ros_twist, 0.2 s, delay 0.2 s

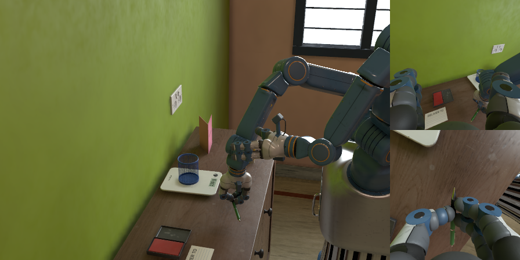R 471 125 870, 9 -11 -99, -91 -41 -4, 0, tips 0 -12 108, 16 8 111, -15 8 112. L 395 301 1191, 94 -32 -14, -32 -95 2, 115, tips 0 72 116, 15 -71 117, -15 -71 117. Camera 227 1443 1790, 25 -86 -44, -96 -26 -3

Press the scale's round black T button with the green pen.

right_twist: {linear: {x: 0.074, y: -0.126, z: 0.106}, angular: {x: -0.60, y: -0.61, z: 0.81}}
right_gripper: {position: 0.000}
right_thumb: {thumb_x: 0.000, thumb_y: 0.000, thumb_z: 0.000}
right_index: {index_x: 0.000, index_y: 0.000, index_z: 0.000}
right_middle: {middle_x: 0.000, middle_y: 0.000, middle_z: 0.000}
left_twist: {linear: {x: 0.000, y: 0.000, z: 0.000}, angular: {x: 0.00, y: 0.00, z: 0.00}}
left_gripper: {position: 0.115}
left_thumb: {thumb_x: 0.000, thumb_y: 0.000, thumb_z: 0.000}
left_index: {index_x: 0.000, index_y: 0.000, index_z: 0.000}
left_middle: {middle_x: 0.000, middle_y: 0.000, middle_z: 0.000}
